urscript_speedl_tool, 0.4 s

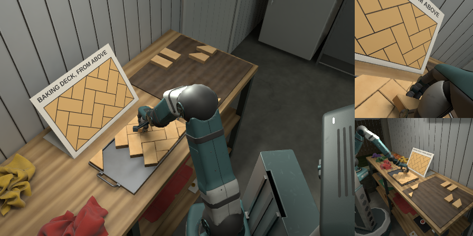R -118 1037 847, -16 99 6, -31 -11 95, 25, tips 15 23 124, 21 59 126, 4 67 126. Base. Camera 1114, 2 76 65, 100 -3 0

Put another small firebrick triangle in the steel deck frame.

speedl(in_tool([0.240, -0.025, 0.034, 0.05, 0.06, -0.43]), a=5)
rq_move(227)
set_thumb([0.000, 0.000, 0.000])
set_index([0.000, 0.000, 0.000])
set_middle([0.000, 0.000, 0.000])
set_base([0.000, 0.000, 0.000])
